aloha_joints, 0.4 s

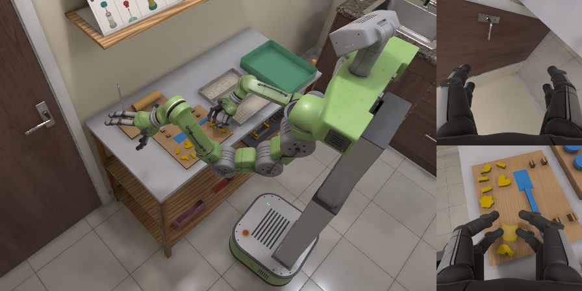R joints -15 -30 85 40 58 -85 56, 509 50 934, 23 60 -77, 93 -36 0, 32, tips 18 -24 146, 18 24 147, -18 19 147, -18 -19 147. L joints 30 21 34 96 135 127 133, 591 493 1218, 66 38 -65, -58 -29 -76, 126, tips 18 74 147, 18 -74 147, -18 -74 147, -18 74 147. Torso joints 769. Base. Camera -69 919 2190, 31 -50 -81, -78 -62 8
[0.526, 0.362, 0.599, 1.683, 2.356, 2.216, 2.316, 1.00, 0.018, 0.074, 0.147, 0.018, -0.074, 0.147, -0.018, -0.074, 0.147, -0.018, 0.074, 0.147, -0.257, -0.526, 1.476, 0.695, 1.006, -1.478, 0.978, 0.26, 0.018, -0.024, 0.146, 0.018, 0.024, 0.147, -0.018, 0.019, 0.147, -0.018, -0.019, 0.147, 0.769, 0.000, 0.000, 0.000]

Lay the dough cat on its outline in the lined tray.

[0.525, 0.363, 0.598, 1.682, 2.357, 2.215, 2.317, 1.00, 0.018, 0.074, 0.147, 0.018, -0.074, 0.147, -0.018, -0.074, 0.147, -0.018, 0.074, 0.147, -0.133, -0.489, 1.469, 0.678, 0.897, -1.380, 1.112, 0.25, 0.018, -0.025, 0.146, 0.018, 0.024, 0.147, -0.018, 0.014, 0.145, -0.018, -0.013, 0.145, 0.769, 0.000, 0.000, 0.000]
